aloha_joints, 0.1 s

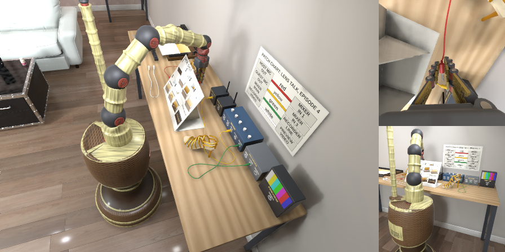R joints -37 16 26 72 1 66 93, 539 393 970, -1 1 -100, 83 56 0, 13. Torso joints 96. Base. Camera 300 -793 1854, 12 65 -75, 99 -9 8
[-0.649, 0.274, 0.459, 1.255, 0.019, 1.148, 1.618, 0.10, 0.096, 0.000, 0.000, 0.000]

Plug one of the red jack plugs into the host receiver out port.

[-0.560, 0.228, 0.484, 1.315, 0.012, 1.118, 1.452, 0.00, 0.096, 0.000, 0.000, 0.000]
